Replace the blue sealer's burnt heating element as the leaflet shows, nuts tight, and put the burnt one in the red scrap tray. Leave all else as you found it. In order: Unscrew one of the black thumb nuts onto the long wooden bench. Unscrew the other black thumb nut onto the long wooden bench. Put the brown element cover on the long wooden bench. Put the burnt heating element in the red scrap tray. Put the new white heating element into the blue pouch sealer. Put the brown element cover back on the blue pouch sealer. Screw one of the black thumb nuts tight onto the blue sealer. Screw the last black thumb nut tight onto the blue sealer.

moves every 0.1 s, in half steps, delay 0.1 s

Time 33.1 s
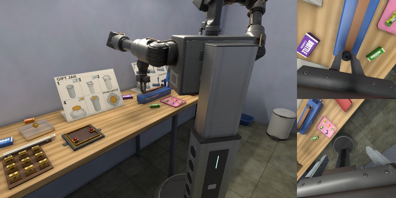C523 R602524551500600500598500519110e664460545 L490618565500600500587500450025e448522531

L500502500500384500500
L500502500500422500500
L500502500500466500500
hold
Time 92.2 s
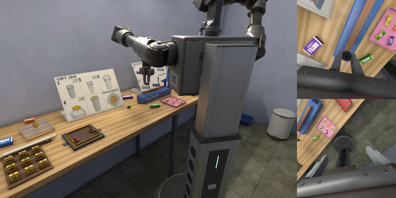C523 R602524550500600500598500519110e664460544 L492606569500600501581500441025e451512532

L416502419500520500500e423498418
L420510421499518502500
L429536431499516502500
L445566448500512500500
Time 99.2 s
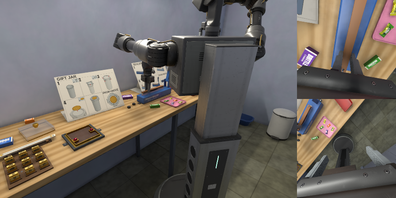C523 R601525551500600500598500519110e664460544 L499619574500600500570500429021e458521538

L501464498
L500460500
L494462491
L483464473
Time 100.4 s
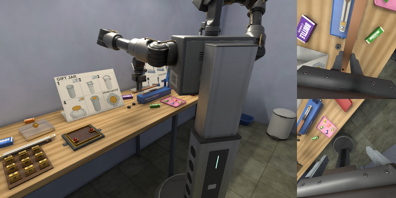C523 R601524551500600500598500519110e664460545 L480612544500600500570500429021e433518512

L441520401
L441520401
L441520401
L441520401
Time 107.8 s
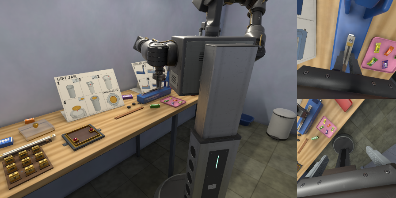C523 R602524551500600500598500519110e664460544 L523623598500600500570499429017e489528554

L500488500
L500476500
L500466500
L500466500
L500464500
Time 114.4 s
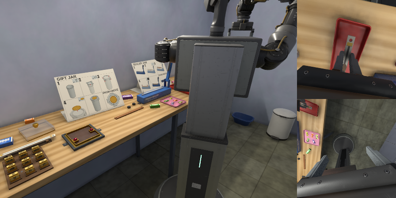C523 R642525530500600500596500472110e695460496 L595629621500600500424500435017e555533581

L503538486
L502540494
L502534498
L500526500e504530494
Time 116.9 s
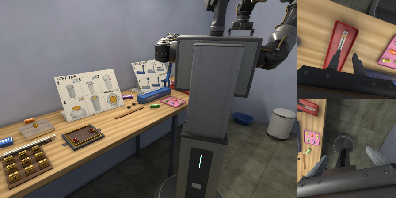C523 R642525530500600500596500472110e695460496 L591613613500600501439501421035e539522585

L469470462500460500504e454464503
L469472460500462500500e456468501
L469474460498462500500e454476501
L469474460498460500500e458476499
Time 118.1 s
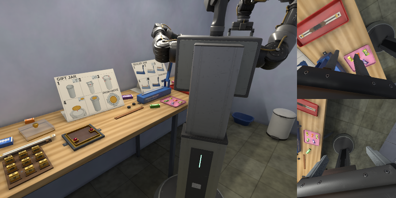C523 R642525530500600500596500472110e695460496 L575599593500600500505500400043e518507584

L498498496e496500500
Le500500500
hold
hold
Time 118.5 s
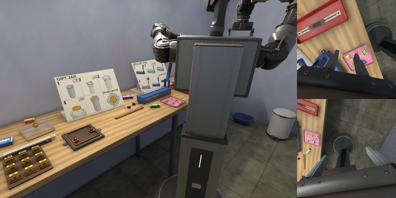C523 R642525530500600500596500472110e695460496 L574598593500600500507500400043e518507584

B500500503
B500500513
B500500527
Re495490488 L496500500500498500500 B500500541
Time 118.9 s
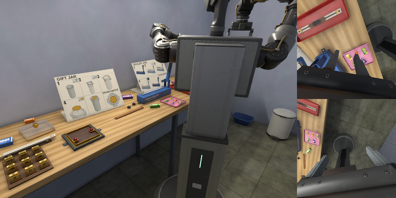C523 R640525532500600500597501475110e694460500 L569598592500600500510500401043e513507581

R494500501 L494500501 B500500553
R494498501 L494500501 B500500564
B500500569
B500500572
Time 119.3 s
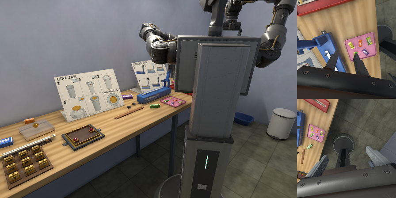C523 R624525542500600500600500493110e683459518 L544598588500600500529500404043e492507567

L501500498 B500500574
B500500571
B500500566
B500500557
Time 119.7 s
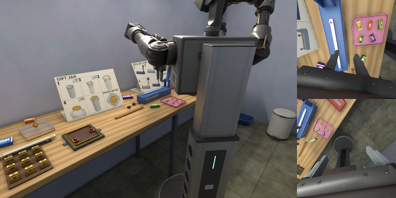C523 R605525550500600500599500514110e668459539 L517599578500600500549500413043e470507546

B500500547
B500500534
L504498501 B500500519
hold
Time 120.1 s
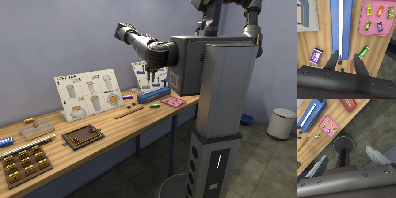C523 R595524552500600500597500525110e658459548 L504599570500600500558500418043e461507534

R506500499e498510513 L506500502
L503500502
R502502501
hold
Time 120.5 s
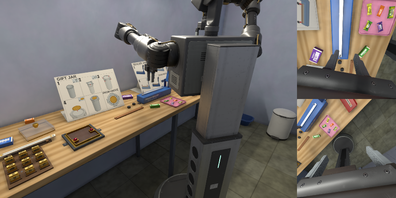C523 R595525552500600500597500525110e658460550 L505599571500600500558500418043e461507534

hold
hold
hold
hold
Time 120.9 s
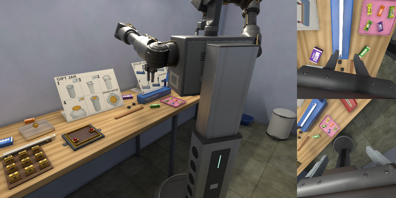C523 R595525552500600500597500525110e658460550 L505599571500600500558500418043e461507534

hold
hold
L486504488
L472508473
L453514455500498500500
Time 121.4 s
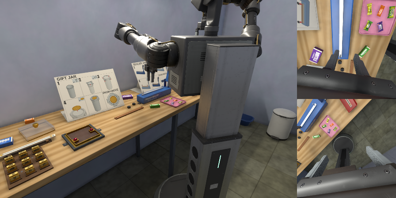C523 R595525552500600500597500525110e658460550 L503599569500600500558500418043e459508532

L441518444
L428522432500498500500
L421524425500498500500
L415526419500496500500e423512419
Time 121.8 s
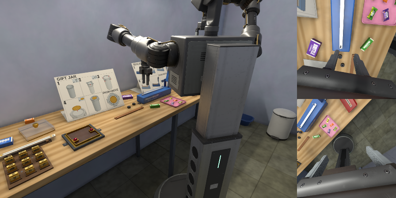C523 R595525552500600500597500525110e658460550 L491603558500600500559500419043e445511521

L415526419
L414526417500496500500
L414526417
L413526419
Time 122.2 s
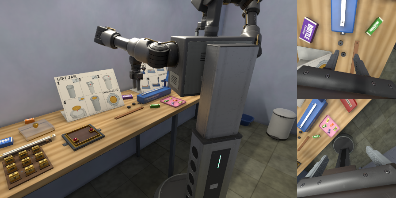C523 R595525552500600500597500525110e658460550 L474608542500600501561500421043e430515503

L414526420499498502500
L413526419499496502500
L414526417e461526382
L414526417500496500500e470528379
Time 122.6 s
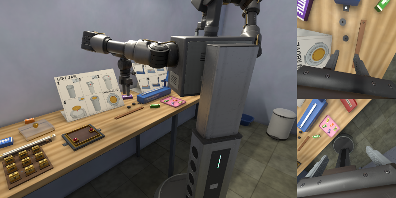C523 R595525552500600500597500525110e658460550 L457613527500600500562500422043e421521480

L415526419500496500500e479532380
L415524419e486534378
L414522417499498502500
L413518415499496502500
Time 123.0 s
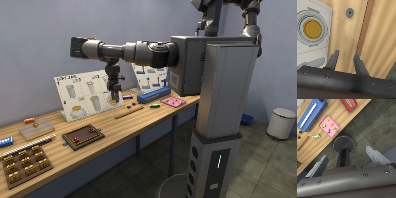C523 R595525552500600500597500525110e658460550 L440618511501600500564500423043e417527456

L416516414
L419510414500496500500
L420506412e520528402
Re500500503 L418502411500496500500e524512410
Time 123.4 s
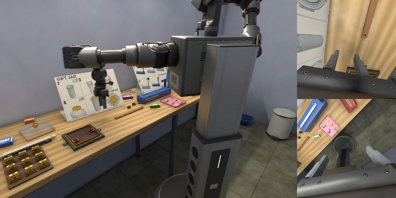C523 R595525552500600500597500525110e658460550 L423621494501600500565500424043e420535434

L420498409499496502500e522494423
L421496408e523484433
L421492408499496502500e521474442
L422492409e519466455
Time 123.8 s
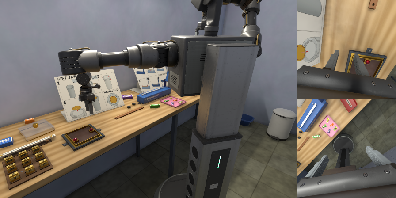C523 R595525552500600500597500525110e658460550 L407621476501600500567499426043e425532420

Re501500498 L421492410500496503500e516460467
L420492409e513460478
L420492409499496502500e509466484
L421492410e503480495
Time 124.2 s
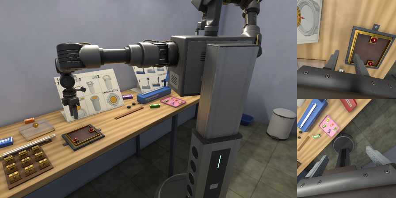C523 R595525552500600500597500525110e658461550 L391619458501600500569500427043e427525415

L422492409500496500500e500492500
L424494410
L428494415499496502500
L437502426
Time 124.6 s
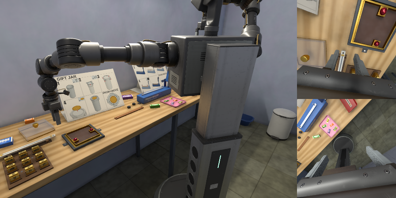C523 R595525552500600500597500525110e658460550 L376618440501600500570500429043e426524417

L451510444
L471522468
L488526486
L498520499
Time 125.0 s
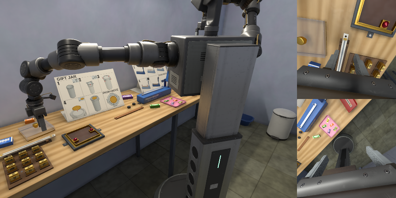C523 R595525552500600500597500525110e658460550 L367620430501600500571500429043e424527423

hold
hold
hold
hold
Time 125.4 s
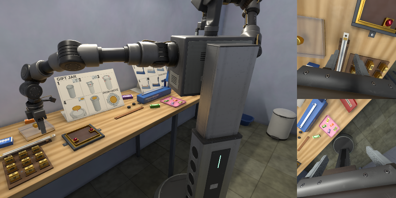C523 R595525552500600500597500525110e658460550 L367622430500600500571500429043e424527423

L494516501502498501496
L487532501502498501491
L483544503
L485546504
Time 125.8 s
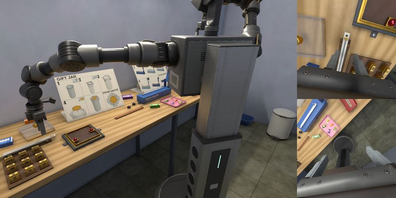C523 R595525552500600500597500525110e658460550 L366626430500600501571500430034e422530426

L490542503
L494536501
L498530499
L500526500
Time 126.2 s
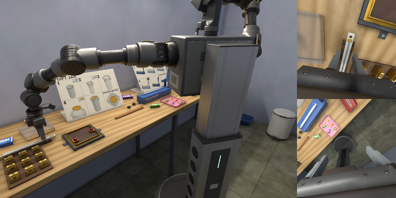C523 R595525552500600500597500525110e658460550 L364634431500600500571500430034e421534431

L500518500
L500508500
hold
L501498498500500500466
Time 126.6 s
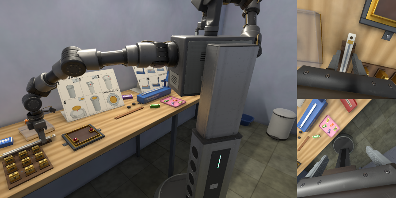C523 R595525552500600500597500525110e658460550 L364637431500600500571500430034e421535432

hold
hold
hold
hold
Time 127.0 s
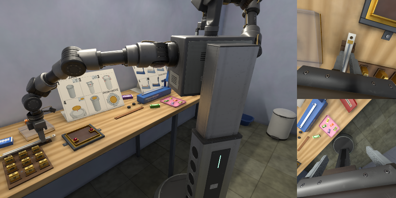C523 R595525552500600500597500525110e658460550 L364637431500600500571500430017e421535432

hold
L499482502
L499460502
L503436502
L513424509
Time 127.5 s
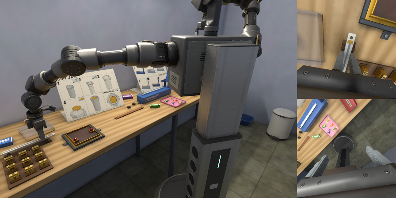C523 R595525552500600500597500525110e658460550 L363632431500600500571501430017e421532429

L535428534
L556444559e523476443
L571468577
L578488587
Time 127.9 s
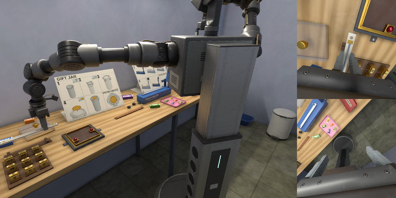C523 R595525552500600500597500525110e658460550 L371620439499600500572501430017e426527419

L583502590
L585506591
L583506590
L583506590
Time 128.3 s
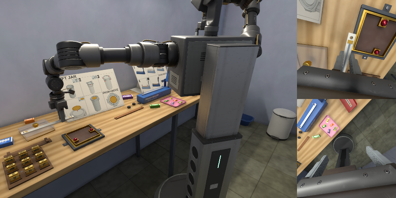C523 R595525552500600500597500525110e658460550 L387620456499600500571501430017e427526416

L584506593
L585504591
L585504591
L584504589
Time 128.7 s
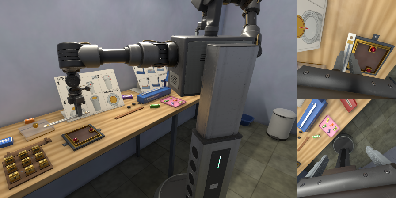C523 R595525552500600500597500525110e658460550 L403621473499600500572501430017e424528423

L583502590
L583502590
L582498589
L582496589
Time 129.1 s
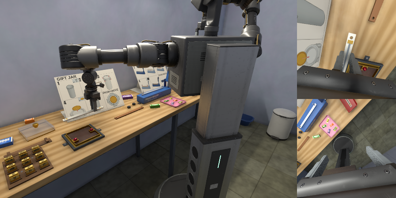C523 R595525552500600500597500525110e658460550 L420621491500600501572501430017e420532437

L583494590
L584492589e487516608
L584490589e493510610
L583488587e500500618
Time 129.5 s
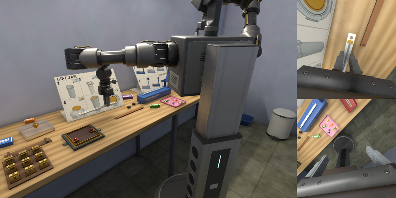C523 R595525552500600500597500525110e658460550 L437620508500600500572500430017e417535457

L583488587e507486625
Re501500498 L583486587500502500500e517470629
Re502500497 L583484587e527458632
L584484586e537448629
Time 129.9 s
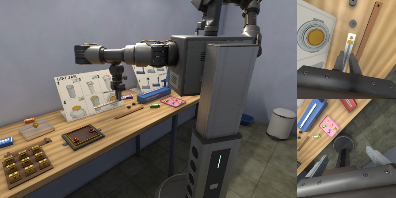C523 R595525552500600500597500525110e658460550 L453618526500600500571500430017e421531482

Re499500502 L583484587e550444628
L583484587e555456620
L583482587e561472611
L583486587e564480601
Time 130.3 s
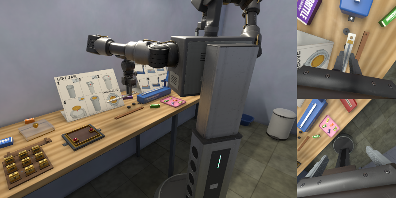C523 R595525552500600500597500525110e658461550 L469615543500600500571500430017e431522506

L584484589e576468600
L583486587e581470594
L583484587
L584484586
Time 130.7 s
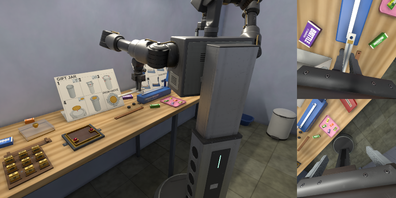C523 R595525552500600500597500525110e658460550 L486612560500600500571500430017e447517525

L584486586
L581486586
L581486586
L583484587500502500500e603494558
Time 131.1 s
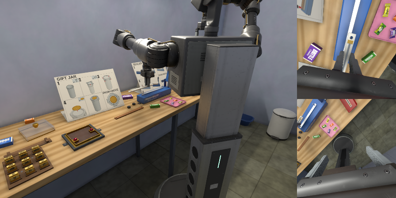C523 R595525552500600500597500525110e658460550 L502609577500600500571500430017e465517539

L581484584e608492552
L577490581
L560510561
L539532542
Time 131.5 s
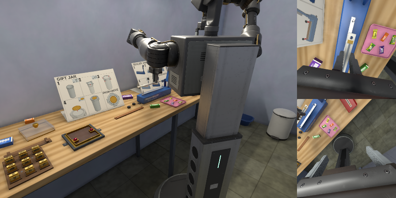C523 R595525552500600500597500525110e658460550 L518607593500600499570500429017e486517548

L518540520
L504538508
L499522502
hold
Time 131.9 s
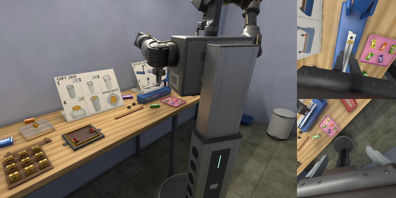C523 R595525552500600500597500525110e658460550 L522614597500600500570500429017e491523549

hold
hold
hold
L498500499
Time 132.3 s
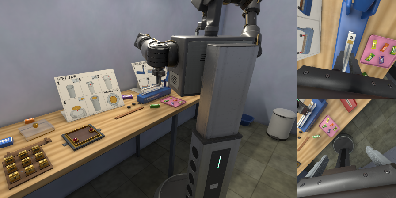C523 R595525552500600500597500525110e658460550 L522615597500600500570500429017e491523549

L498502499
L500504497500498500500
L500508497
L500510497
L500510500
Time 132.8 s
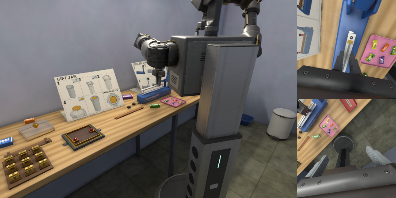C523 R595525552500600500597500525110e658460550 L522616597500600500571500430017e490524549

L500510500
L500510500
L500512500
L500512500
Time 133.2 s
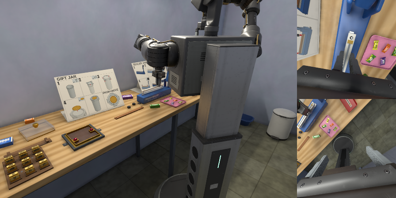C523 R595525552500600500597500525110e658460550 L522618597500600500571500430017e491525549

L501512498
L501510498
L500510500
L500510500
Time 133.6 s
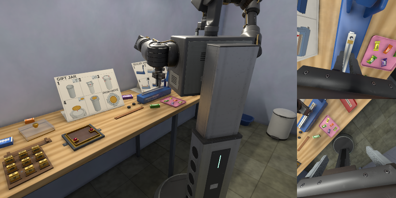C523 R595525552500600500597500525110e658460550 L522620597500600500571500430017e491527550

L500510500
L500510500
L500510500
hold
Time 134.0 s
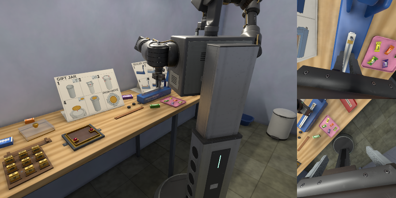C523 R595525552500600500597500525110e658460550 L522623597500600500571500430017e491529550

L500504500
hold
hold
L500500500
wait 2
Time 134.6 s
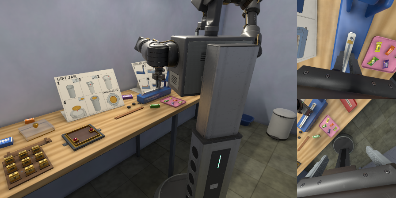C523 R595525552500600500597500525110e658460550 L522623597500600500571500430017e491529550

hold
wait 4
L500500500500500500514
hold
hold
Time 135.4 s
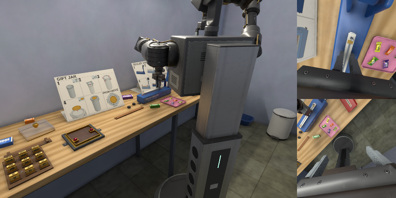C523 R595525552500600500597500525110e658460550 L522623597500600500571500429028e491529550

hold
L500496500
L500482497
L500464497
L496444495
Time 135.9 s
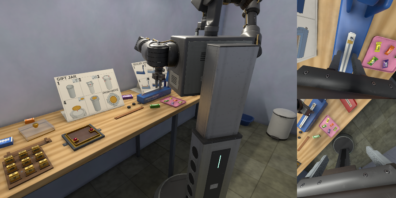C523 R595525552500600500597500525110e658460550 L522621597500600500571500429031e490527549

L490432486
L473436462
L454454436500500500503e423450468
L439478416
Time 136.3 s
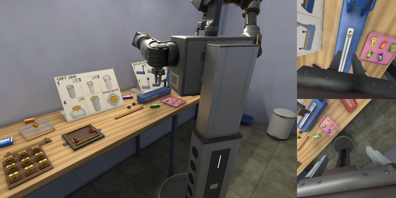C523 R596525552500600500597500525110e658460550 L519609592500600500571500430031e481518546

L433496407498500499504
L434508402
L435510405
L435508405e417496441
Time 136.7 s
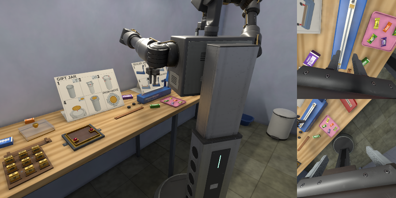C523 R595525552500600500597500525110e658460550 L506608574500600501571500429035e461516536

L435508405
L434508402
L436508404500500500504
L435508405
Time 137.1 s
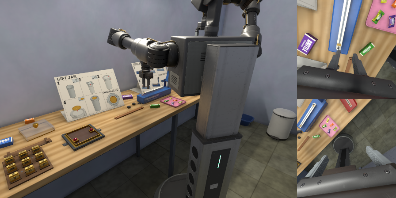C523 R595525552500600500597500525110e658460550 L493609556500600501571500430035e445516522

L433508404497500500505
L433508404
L435508405e437508405
L435508405e442508398
